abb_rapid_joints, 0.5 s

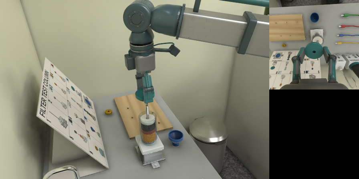R joints -60 100 121 121 0 -100 -30, 401 595 239, 1 0 -100, -100 0 -1, 56. Torso joints 654. Camera -158 760 600, 84 -20 -51, -28 -96 -8
MoveAbsJ [-59.6,100.0,120.7,120.7,-0.4,-99.9,-30.3], vmax, fine, tool0;
g_MoveTo 56.3;
Set_torso [654.3];

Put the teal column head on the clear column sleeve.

MoveAbsJ [-60.7,99.8,117.1,117.1,-0.1,-99.8,-29.2], vmax, fine, tool0;
g_MoveTo 45.1;
